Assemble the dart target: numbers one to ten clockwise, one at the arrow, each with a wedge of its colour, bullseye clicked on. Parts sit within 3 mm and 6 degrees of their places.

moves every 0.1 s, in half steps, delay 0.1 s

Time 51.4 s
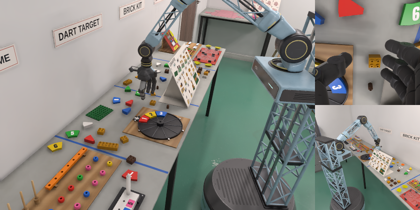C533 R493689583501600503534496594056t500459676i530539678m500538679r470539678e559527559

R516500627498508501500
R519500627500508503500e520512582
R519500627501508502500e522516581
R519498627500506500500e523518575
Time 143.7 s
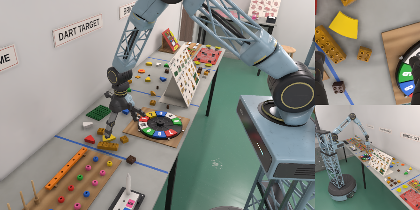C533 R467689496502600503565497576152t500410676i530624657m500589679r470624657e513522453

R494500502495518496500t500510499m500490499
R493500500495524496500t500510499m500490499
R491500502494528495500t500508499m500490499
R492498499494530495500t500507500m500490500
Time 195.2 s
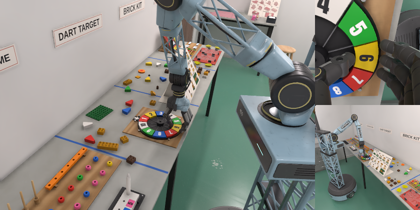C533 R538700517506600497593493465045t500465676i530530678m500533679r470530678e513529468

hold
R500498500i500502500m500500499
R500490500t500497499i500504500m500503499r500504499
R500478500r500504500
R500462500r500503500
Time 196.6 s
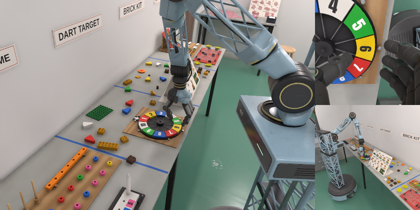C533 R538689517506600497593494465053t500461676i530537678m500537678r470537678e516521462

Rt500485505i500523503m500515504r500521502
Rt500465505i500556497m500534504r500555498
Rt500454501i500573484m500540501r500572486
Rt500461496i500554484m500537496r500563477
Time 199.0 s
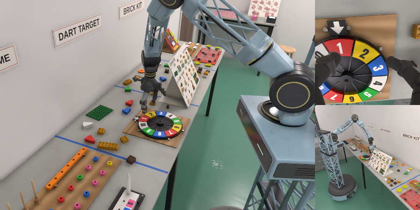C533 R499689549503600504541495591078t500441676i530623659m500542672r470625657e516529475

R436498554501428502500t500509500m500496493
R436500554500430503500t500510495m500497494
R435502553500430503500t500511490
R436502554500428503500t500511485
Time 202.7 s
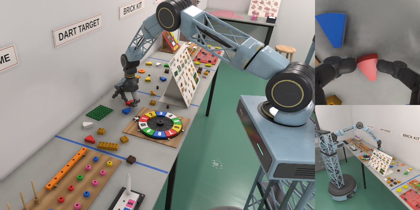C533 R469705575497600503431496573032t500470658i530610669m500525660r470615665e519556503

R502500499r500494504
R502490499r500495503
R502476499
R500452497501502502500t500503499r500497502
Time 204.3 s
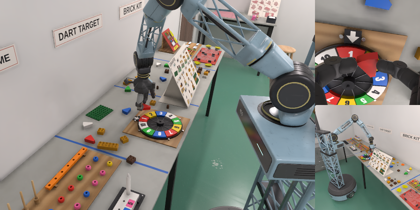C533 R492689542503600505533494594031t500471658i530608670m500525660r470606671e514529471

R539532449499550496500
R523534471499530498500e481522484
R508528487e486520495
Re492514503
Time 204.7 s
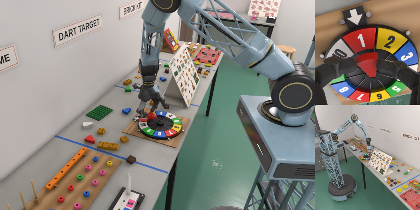C533 R500694532506600503564494577031t500471658i530608670m500525660r470606671e510530464

R500506500499498498500
hold
R500500500
hold
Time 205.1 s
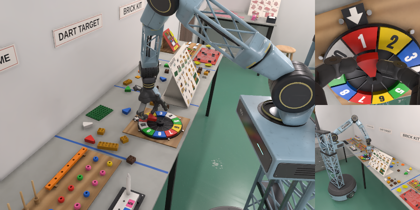C533 R500696531507600503564494576031t500471658i530608670m500525660r470606671e509532464

hold
R500500500499500498500
R497502502489498488500
R495504504479496478500
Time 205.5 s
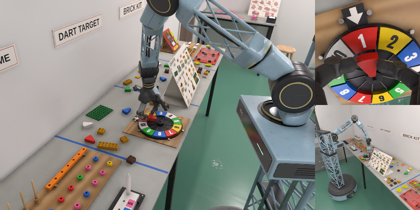C533 R501696531508600502564494576031t500471658i530608670m500525660r470606671e509533464

R495508504482498479500
R501510502
R503510500
R500510500
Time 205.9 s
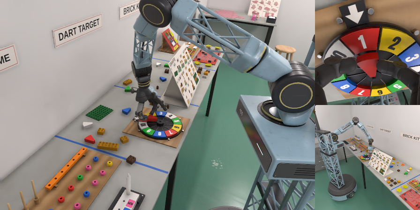C533 R500698532519598492563494578031t500471658i530608670m500525660r470606671e504541464

R498514501
R500512500
R500512500
R499510498
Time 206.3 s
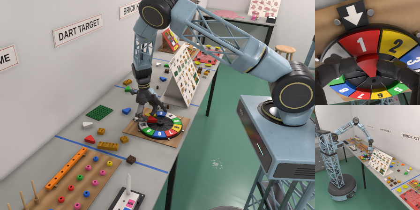C533 R500700532519598492563494578031t500471658i530608670m500525660r470606671e504543465

R499508498
Rm500497500
Ri500507495r500502499
Rr500503498
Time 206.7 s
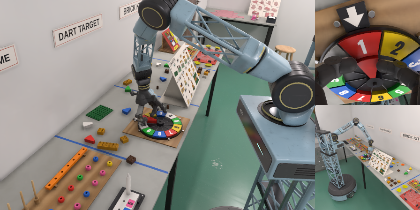C533 R500701532518598492563494578031t500471658i530608670m500525660r470606671e503544465

Ri500507495r500503498
Rt500501499i500503498m500498499r500501499
Rt500501500i500498501m500499500r500499501
Rt500499500i500496503m500501500
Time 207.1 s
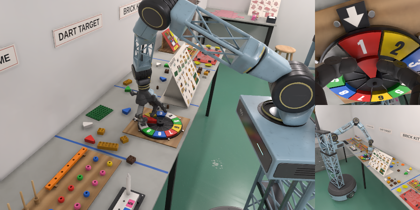C533 R500701532518598492563494578031t500471658i530613667m500525660r470608669e504544465

Ri500497502
Rt500498500i500498502m500502500
R500498500t500497500i500505496m500504500r500506495
Rt500498500i500508494r500511492
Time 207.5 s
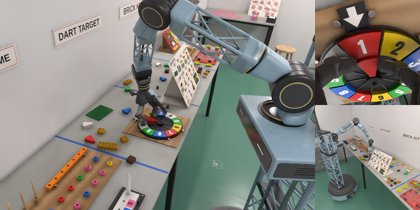C533 R500702532518598492563494578033t500470658i530609670m500526661r470607670e504544465

Rt500499500i500510492r500513491
Ri500510492r500511491
Ri500508493r500507494
R500496500t500498500i500506495m500502499r500505496
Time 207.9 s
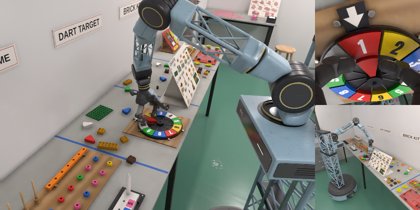C533 R500701532518598492563494578038t500468658i530620661m500529661r470620661e504544465

R500486500t500495500m500505499r500503497
R497470502501496502500r500504497
R490450507501488502500m500503500
R475444516501472504500
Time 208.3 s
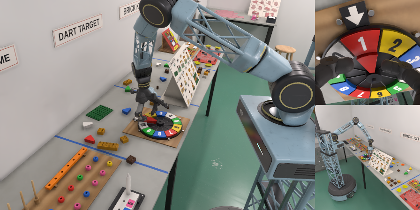C533 R500697532518598493561494579046t500465658i530625657m500533660r470624657e504542465

R451454528503452508500
R436472537504434509500
R428486540503426510500
R428494543501426512500
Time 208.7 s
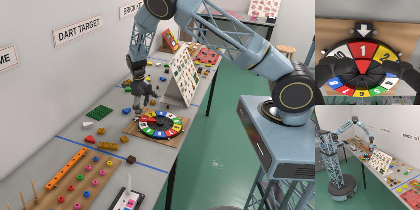C533 R489689538514599501529495596047t500464658i530625657m500534660r470624658e507535464

R429498545499428513500
R428504543498428514500
R428512543498426514500
R436526542497432512500
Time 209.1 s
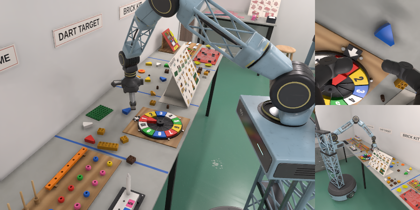C533 R475689547505600505478496598047t500464658i530625657m500534660r470624658e511535473

R451544531497450510500
R469554518498470507500
R488548507499486506500
R497532502
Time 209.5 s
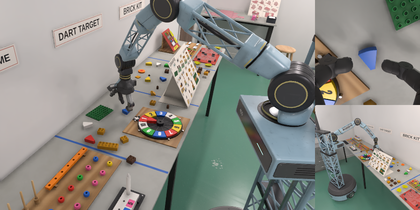C533 R465698553499600504448496585047t500464658i530625657m500534660r470624658e513543486

R503516500
hold
hold
hold
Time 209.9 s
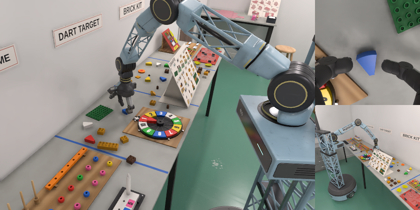C533 R465701553497600504448495585047t500464658i530625657m500534660r470624658e513546488

R502506499
R503512498
R504518499499500498500
R503518500
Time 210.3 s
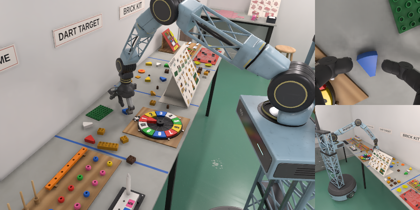C533 R466702553497600504448495585047t500464658i530625657m500534660r470624658e513546488

R500516500
R499510498
hold
hold
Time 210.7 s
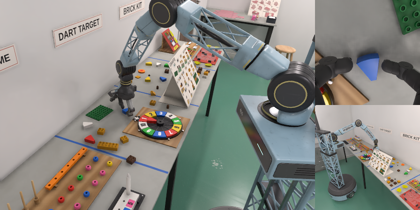C533 R466705553498600503448496585047t500464658i530625657m500534660r470624658e512549489

Rt500501500m500498500
Rt500504500m500495500
Rt500508500m500492500
Rt500510500m500490500
Rt500505500m500495500
Rt500499500m500499500
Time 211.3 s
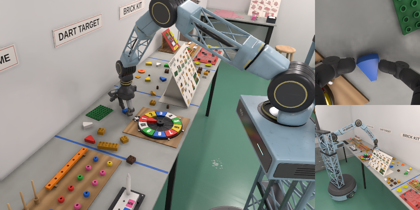C533 R466705553498600503448496585034t500470658i530625657m500527660r470624658e512549489

Rt500499499i500499501m500497498r500499500
Rt500500499i500495504m500496498r500496503
Rt500502499i500493506m500496498r500494505
Ri500493506m500497499r500496503
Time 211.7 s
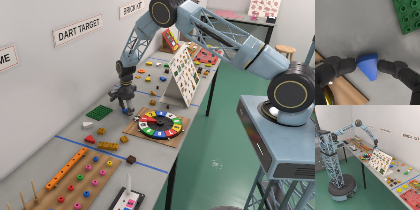C533 R466705553498600503448496585033t500470657i530623659m500525659r470620662e512549489

Rt500503500i500492506r500499501
Ri500495504
Rm500497500r500501499
Ri500497502
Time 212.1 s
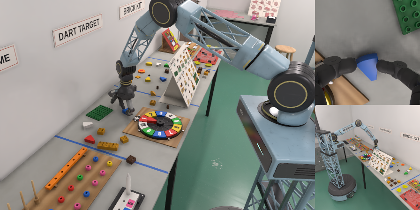C533 R466705553498600503448496585031t500470658i530614666m500525659r470614666e512549489

R500494500t500502499i500499501
R500484500r500498501
R501464502500502500500t500503499i500499500m500496499r500497502
R503444500500504500500i500501499r500496503
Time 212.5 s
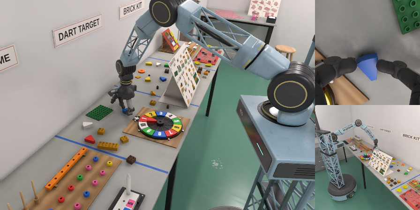C533 R466704553498600503448496585031t500470658i530613667m500525660r470613666e513548489

R513436498500520500500i500501499r500496503
R530440493500542500500i500497502r500497501
R545456490500562497500r500500499
R551474488500572497500r500500499e489476451
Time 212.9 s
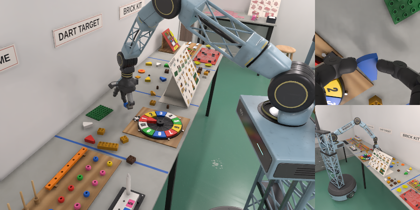C533 R469692552498600504461496592031t500471658i530613667m500525660r470608670e515539484

R551488488500574497500i500498501r500498501
R552498489500574497500
R550498491500572497500i500498501r500497502
R552500489500572497500
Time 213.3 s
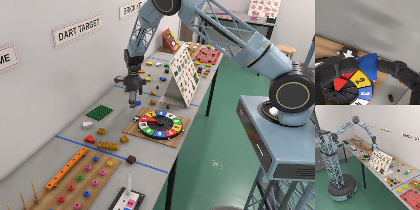C533 R479688550501600504511496599031t500471658i530608670m500525660r470607670e513535476

R551500488500572497500i500497501
R552500489499574496500
R552500489499574496500
R552500489499574496500
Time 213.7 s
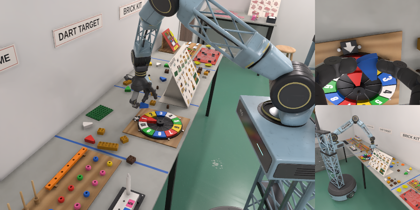C533 R489688547504600503559495581031t500471658i530605671m500525660r470605671e511534471

R552500489500572497500
R552500489499572498500
R552500489499572498500
R550500491498574497500e489510488
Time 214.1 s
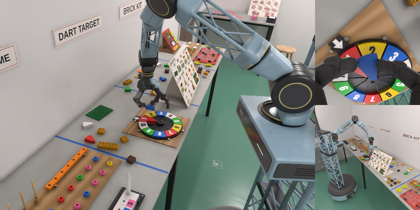C533 R500688545506600500591495540031t500471658i530605671m500525660r470605671e509535467

R552502489498574497500e489512488
R552506489499572498500
R550514491499568498500
R544524492499560498500
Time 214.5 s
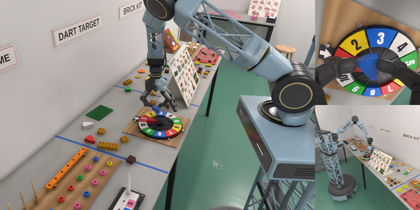C533 R510689543505600496599494490031t500471658i530605671m500525660r470605671e508536466

R530534493499542498500
R515532497499520498500
R503520498
R499508498
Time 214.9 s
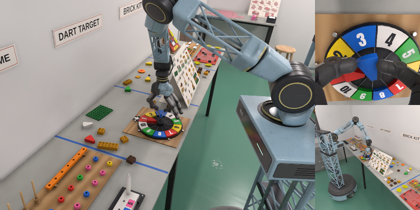C533 R517695542504600493591493459031t500471658i530605671m500525660r470605671e507540468

R500502500
hold
R500500500
R500500500502500499500
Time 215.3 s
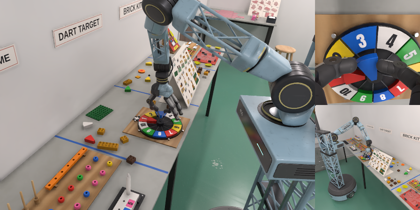C533 R517696542504600493591493460031t500471658i530605671m500525660r470605671e506541469

R500502500510500497500
R498506501518500494500
R499510498
R499512498
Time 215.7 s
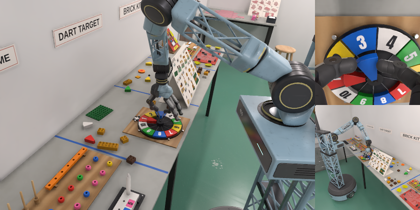C533 R517696542506600499591494459031t500471658i530605671m500525660r470605671e505541465

R501512502502502499500
R500512500
R499510498
R501512502
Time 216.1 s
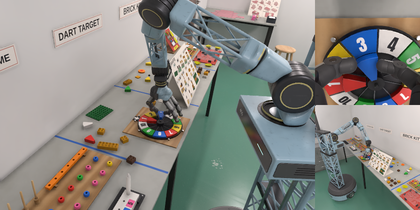C533 R517699542508600502591494458031t500471658i530605671m500525660r470605671e503544464

R501512502
R500512500
hold
R500502500
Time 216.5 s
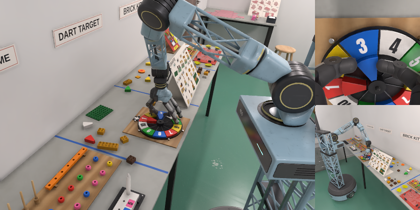C533 R517701542508600502591494458031t500471658i530605671m500525660r470605671e503545465

R500500500
hold
hold
Rt500502499m500497499
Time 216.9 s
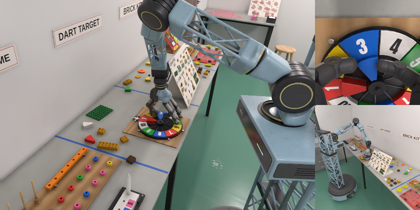C533 R517702542508600502591494458031t500471658i530605671m500525660r470605671e503545465

Rt500501500m500499500
Rt500499500m500501500
R500498500
Rt500498500m500502500
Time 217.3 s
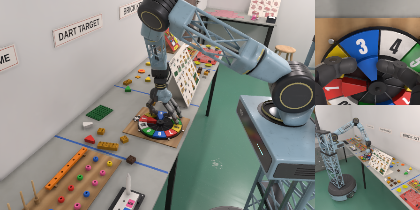C533 R517702542508600502591494458031t500471658i530605671m500525660r470605671e503545465

Rt500498500m500502500
Ri500510494m500503500r500509494
Ri500514491r500513491
Ri500515490r500515489
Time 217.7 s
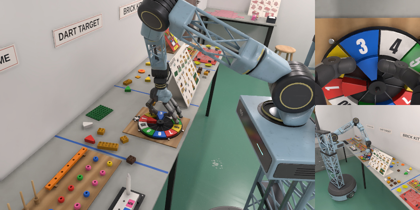C533 R517701542508600502591494458036t500469658i530610668m500528660r470609668e503545465

Ri500511492
R500496500t500498500m500502499r500507495
R500486500t500495500i500503497m500505499r500504497
R499472498500498500500m500505500r500503498
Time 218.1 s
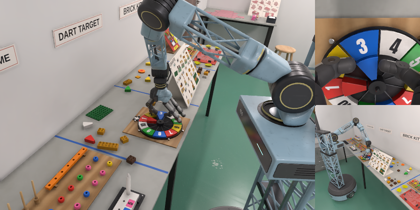C533 R516701542508600502591494458038t500468658i530624658m500529660r470623658e503545465

R495454496500492500500i500501499e505470476
R483446490498478501500e510458470
R466452480498456501500e513456471
R454468471498438501500i500504496e514460475
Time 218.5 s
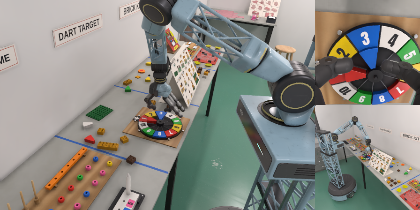C533 R514692541507600502595494468046t500464658i530622660m500534660r470625657e505539461

R448482469497430500500i500503497
R445492469497428500500i500503497
R445498469497428500500i500504496
R446500467498430501500
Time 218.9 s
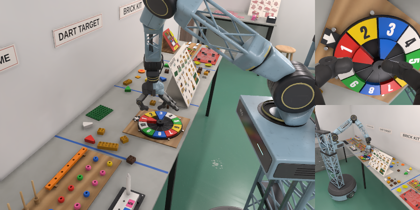C533 R504689535506600504598494517047t500464658i530622659m500534660r470625657e507533457

R446500467498430501500
R448500469497430500500
R446498470497430500500
R448498469497430500500
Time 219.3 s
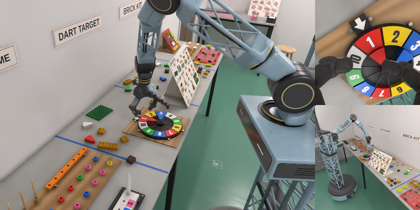C533 R493689528504600505578494562047t500464658i530622659m500534660r470625657e509529456

R448498469497430500500
R448500469497430500500
R446500470497430500500
R446500470499430498500
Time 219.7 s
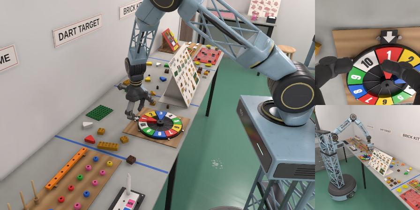C533 R482689522503600505538494592047t500464658i530622659m500534660r470625657e510527456

R448500469499430498500
R446500467499430498500
R448498469499432498500
R448498469500432500500e496504495
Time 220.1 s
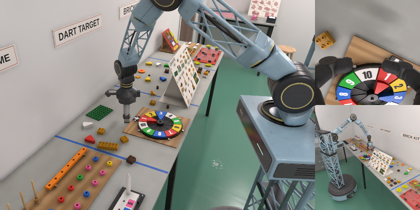C533 R471689516502600505489495599047t500464658i530622659m500534660r470625657e510527456

R448500469500430500500e498504497
R448500469502430499500e498504501
R446500470502430499500e499504506
R446500470502430499500
